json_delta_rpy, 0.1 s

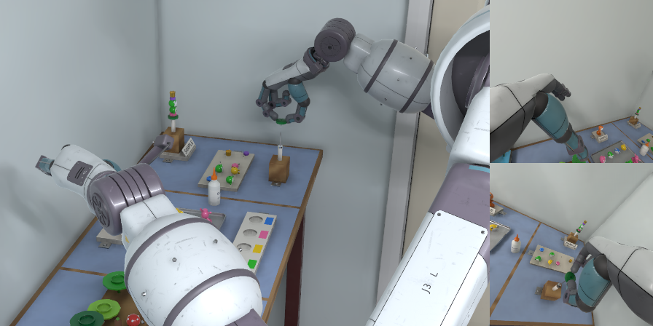R 605 -479 956, 1 0 -100, 100 -7 1, 10, tips 24 36 134, 26 76 136, 9 55 79. L 635 252 1126, 27 -72 -63, -95 -10 -29, 119, tips 21 13 152, 30 -130 154, 6 -130 154. Base. Camera -76 1231 1762, 37 -81 -45, -91 -42 2

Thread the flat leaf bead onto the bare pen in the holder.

{"right": {"position": {"x": 0.0, "y": 0.0, "z": -1.3}, "grip": 0.00}}
